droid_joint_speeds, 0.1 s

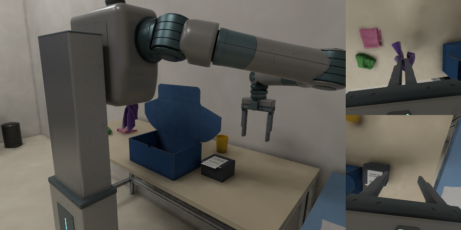R joints 70 58 -83 115 76 -85 57, 525 -320 211, 0 0 -100, 0 -100 0, 94. L joints 101 77 -116 106 88 -75 -153, 500 522 258, 0 0 -100, -4 -100 0, 9. Torso joints 878. Base. Camera -432 -691 528, 73 65 -23, 67 -74 0

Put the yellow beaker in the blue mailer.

[0.06, -0.44, 0.04, -0.66, 0.03, -0.04, -0.23, 0.26, 0.00, 0.00, 0.00, 0.00, 0.00, 0.00, 0.00, 0.95, 0.000, 0.000, 0.000, 0.00]
